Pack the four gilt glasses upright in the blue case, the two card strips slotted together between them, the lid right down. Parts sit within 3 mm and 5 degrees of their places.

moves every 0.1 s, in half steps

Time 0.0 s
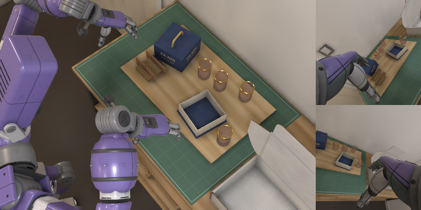C561 R493790382500600500596500529096t515488623i521606624m504606625r487607622e464770305 L462790469500600500404500471096t515512623i521394624m504394625r487393622e389778507

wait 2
Li501500500r500511501
Li502500500m501500500r500542494
Li502500500m502500500r502563467
Lr503550448
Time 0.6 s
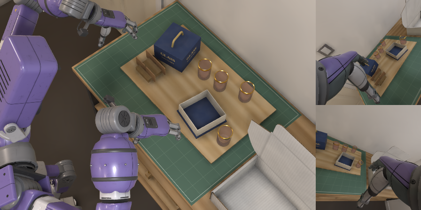C561 R493790382500600500596500529096t515488623i521606624m504606625r487607622e464770305 L462790469500600500404500471096t515512623i523395624m505394625r488438613e389778507

Lr503523456
Lr501504479
Lr500500492
hold
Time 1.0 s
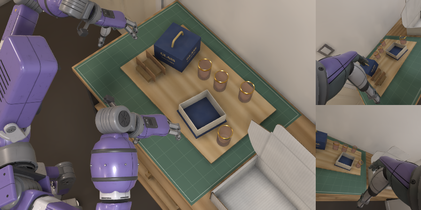C561 R493790382500600500596500529096t515488623i521606624m504606625r487607622e464770305 L462790469500600500404500471096t515512623i523394624m506394625r490461569e389778507

B502498499
B508493495
B517485490
B526478486
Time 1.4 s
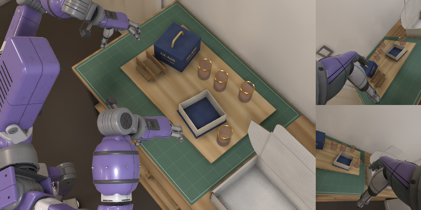C561 R496790379501600500596499527096t515488623i521606624m504606625r487607622e466770302 L466790467500600500404500473096t515512623i523394624m506394625r490460567e394778505

B533472482
B537467479
B539464477
B539465478
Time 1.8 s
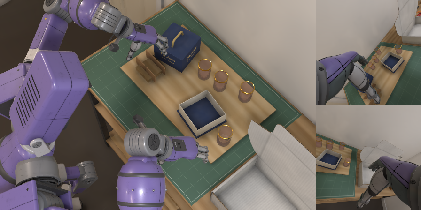C561 R514791363500600500598500522096t515488623i521606624m504606625r487607622e479770288 L489790452500600500402500478096t515512623i523394624m506394625r490460567e419778495

B538466478
B535469480
B529474483
B522481487
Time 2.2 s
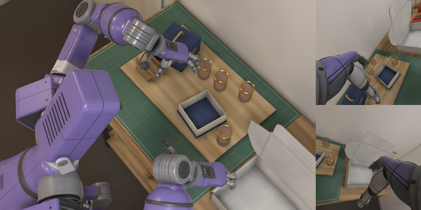C561 R531791345500600500599500516096t515488623i521606624m504606625r487607622e492770273 L511790436500600500401500484096t515512623i523394624m506394625r490460567e444778483

B513489492
B505496497
hold
hold
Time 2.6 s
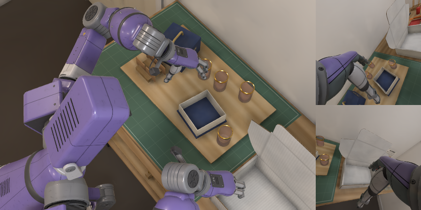C561 R534790342500600500599500515096t515488623i521606624m504606625r487607622e494770269 L516790432500600500401500485096t515512623i523394624m506394625r490460567e449778480

hold
hold
hold
hold
L500500503i501502501
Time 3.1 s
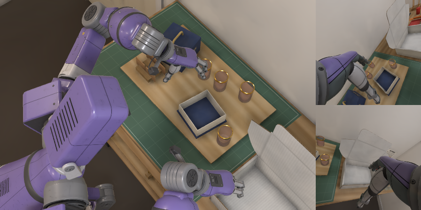C561 R534790342500600500599500515096t515488623i521606624m504606625r487607622e494770269 L516790432500600500401500485096t515512623i523394624m506394625r490460567e449778480

L499506513500504500500t500494501i501509501m500506500
L499512530500508500500t500489501i500514501m500512500
L498520553500514500500t500489501i500512500m500512500
L497528576500520500500t500488500i500510500m500512500
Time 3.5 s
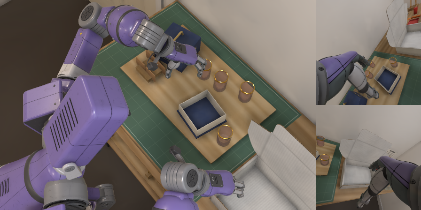C561 R534790342500600500599500515096t515488623i521606624m504606625r487607622e494770269 L516793438500600500400500491081t515502624i524408626m506404625r490460567e444781482

L496536591500526500500t500488500i500511500m500512500
L494540599500530500500t500488500i500511500m500512500
L495540604500530500500t500487500i500511500m500512500
L496540606500530500500t500489500i500512500m500512500
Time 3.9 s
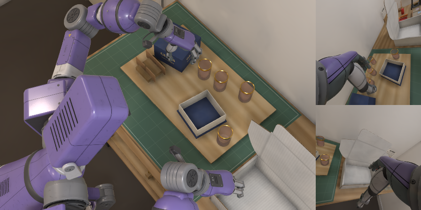C561 R534790342500600500599500515096t515488623i521606624m504606625r487607622e494770269 L514801458499600500401499511052t515488624i524421626m506419625r490460567e430789486

L497540603500530500500t500490500i500512500m500512500
L495542604502532499500t500491500i500506500m500511500
L495542604502532499500t500491500i500505500m500505500
L497540603502530499500t500497500m500504500
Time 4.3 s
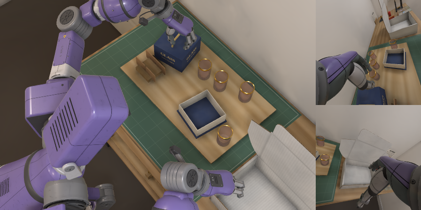C561 R534790342500600500599500515096t515488623i521606624m504606625r487607622e494770269 L513809480500600500406500533028t515476624i524432626m506433625r490460567e425791487

L497540600500530500500t500496500
Re500500500 L497540593500530500500t500496499i500504499m500504499r500500499e528498498
L496540578502526499500t500498500i500500499m501500500
L497538566503522498500i500499500
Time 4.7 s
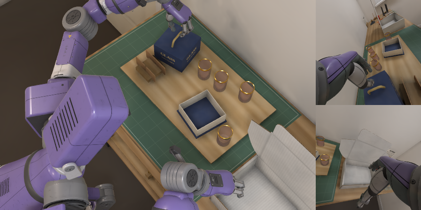C561 R534790342500600500599500515096t515488623i521606624m504606625r487607622e494770269 L512817499500600499414501551021t515472624i524436625m506436625r490460566e430792486

L497542541503516500500
L499540523501510502500
L501530509
L500520503
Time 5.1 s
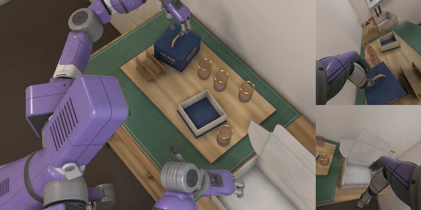C561 R534790342500600500599500515096t515488623i521606624m504606625r487607622e494770269 L512825505500600499419500558023t515472624i524434625m507434625r490460566e434793486

hold
hold
hold
L502508499502500499500
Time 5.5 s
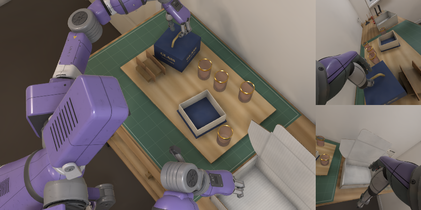C561 R534790342500600500599500515096t515488623i521606624m504606625r487607622e494770269 L512827505500600500419500558023t515472624i524434625m507434625r490460566e433793486

L500518497
L500530497
L500534500
L500528500
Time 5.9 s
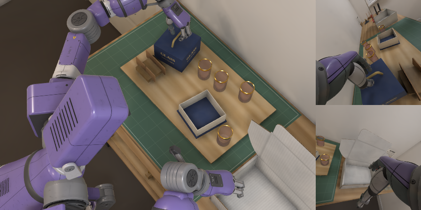C561 R534790342500600500599500515096t515488623i521606624m504606625r487607622e494770269 L512833505500600500419500558023t515472624i524434625m507434625r490460566e432795486

L500516500
L500508500
hold
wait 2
Lt500495500i500505500m500505500
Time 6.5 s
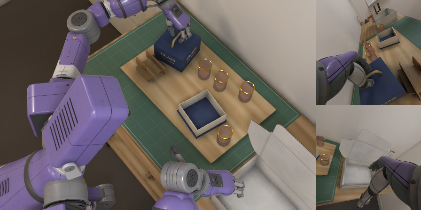C561 R534790342500600500599500515096t515488623i521606624m504606625r487607622e494770269 L512834505500600500419500558023t515472624i524434625m507434625r490460566e432795486

hold
Lt500495500i500506500m499506500
Lt500495500i500506500m500506500
Lt500496500i500506500m500505500
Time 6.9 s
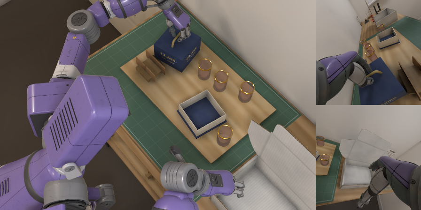C561 R534790342500600500599500515096t515488623i521606624m504606625r487607622e494770269 L512834505500600500419500558011t515466625i524441626m506441626r490460566e432795486

Lt500495500
Lt500496499i499502499m500502499
Lt501493497i499503498m499504498r500499498
Lt501491496i499504498m499505497r500500497
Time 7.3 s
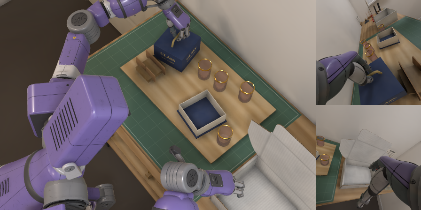C561 R534790342500600500599500515096t515488623i521606624m504606625r487607622e494770269 L512834505500600500419500558004t515463624i523444625m506444625r490460565e432795486

Lr500500497
L503496500501498502500i499505498r500500497
L508492504501492502500t500492498r500500497
L513490508500482500500r500500497
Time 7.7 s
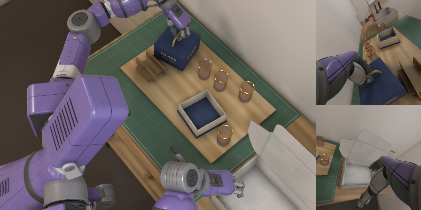C561 R534790342500600500599500515096t515488623i521606624m504606625r487607622e494770269 L513834505499600501417499556002t515462623i523445625m506445624r490460561e432795486

L521492512499474498500i499504499r500499497
L526494516502468499500
L529496516502466499500
L524500513500470500500i500504499m500503499r500499498
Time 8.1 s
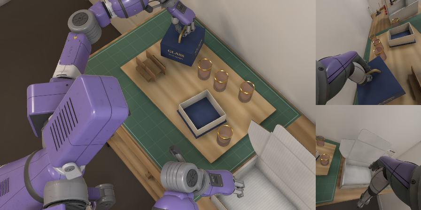C561 R534790342500600500599500515096t515488623i521606624m504606625r487607622e494770269 L518832509500600501407499538000t515457623i523447624m506447623r490459558e433795486

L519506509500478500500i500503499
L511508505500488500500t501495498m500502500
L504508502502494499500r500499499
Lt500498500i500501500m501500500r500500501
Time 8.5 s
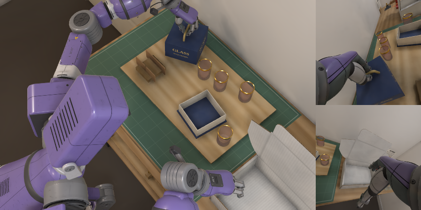C561 R534790342500600500599500515096t515488623i521606624m504606625r487607622e494770269 L520834510500600501404500527000t515457622i523447624m506448624r490458556e433795486

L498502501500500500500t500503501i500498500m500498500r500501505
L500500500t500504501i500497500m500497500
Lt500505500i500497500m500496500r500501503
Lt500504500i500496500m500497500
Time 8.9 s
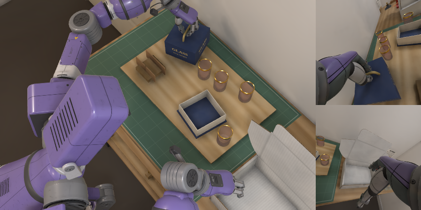C561 R534790342500600500599500515096t515488623i521606624m504606625r487607622e494770269 L520834510500600500404499527001t515461623i523445624m506444624r490459561e433795486

Lt500504500m500497500
Lt500507501i500493501m500493500r500501502
Lt500507501m500492500r500501503
Li500495501m500493501r500500504
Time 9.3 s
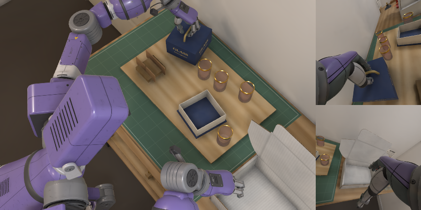C561 R534790342500600500599500515096t515488623i521606624m504606625r487607622e494770269 L520834510500600501404499527016t515468624i523438625m506436625r490460563e433795486

Lr500500503
hold
Lt500501500
Lm500502499
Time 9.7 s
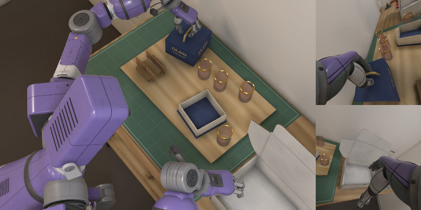C561 R534790342500600500599500515096t515488623i521606624m504606625r487607622e494770269 L520834510500600501404500527021t515470624i523436625m506432626r490460566e433795486

Lm500503499
hold
L503492498m500503500
L508480494
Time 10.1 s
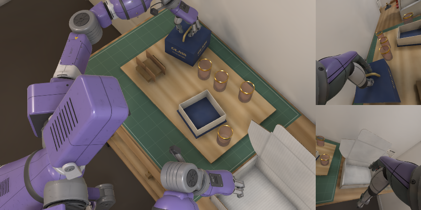C561 R534790342500600500599500515096t515488623i521606624m504606625r487607622e494770269 L521833510500600501404499527020t515470624i523436625m506435625r490460566e434795486

L508462494
L504446495
L489448491500492500500t500498500i500501500m500501500
L468466479500480497500t501494499i500503499m500503499r500500499
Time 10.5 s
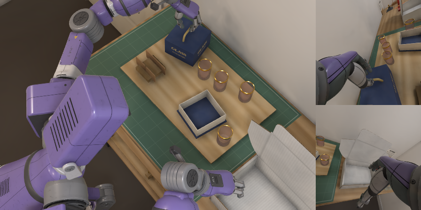C561 R534790342500600500599500515096t515488623i521606624m504606625r487607622e494770269 L520823508500600501403500523018t515470624i523437625m506437625r490460566e434793486

L449490470500468497500t500499500i500501500m500501500r500500501
L443508464500464497500m500499500
L442518463500462497500r500500501
L444522461500462497500
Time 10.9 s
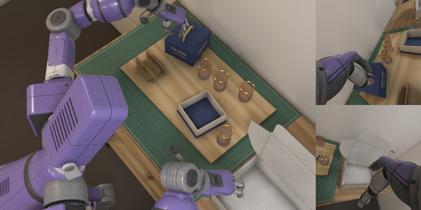C561 R534790342500600500599500515096t515488623i521606624m504606625r487607622e494770269 L508825501502600502400502497017t515469624i523437625m506437625r490460566e415793487

L444522461498462497500t500501500e420502490
L444522461498464497500e429506489
L445520463498462497500
L446518465499462498500
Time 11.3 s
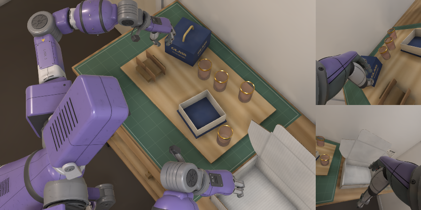C561 R534790342500600500599500515096t515488623i521606624m504606625r487607622e494770269 L497829493504600503405505470018t515470624i523437625m506437625r490460566e399793484

L445524463499462498500
L445524463500464497500
L446526465500464497500
L450530467499462498500
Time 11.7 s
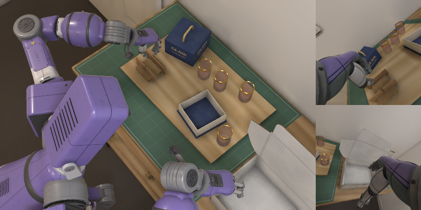C561 R534790342500600500599500515096t515488623i521606624m504606625r487607622e494770269 L485835485505600505416507446018t515470624i523437625m506437625r490460566e388792480

L461536476499468498500
L478538486499476498500
L490534492499486498500
L498524497e503506500
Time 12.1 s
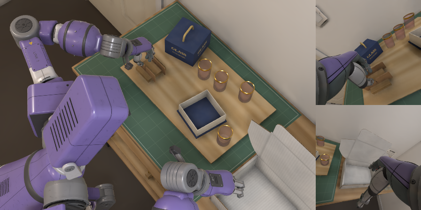C561 R534790342500600500599500515096t515488623i521606624m504606625r487607622e494770269 L481842482506600505425508434018t515470624i523437625m506436625r490460566e385792479

L499514498
L500506500
hold
hold
hold
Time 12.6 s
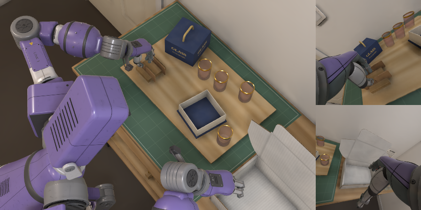C561 R534790342500600500599500515096t515488623i521606624m504606625r487607622e494770269 L481843482506600505425507434018t515470624i523437625m506436625r490460566e385792479

L503510500500500503500
L504522499
L504536499
L500540500
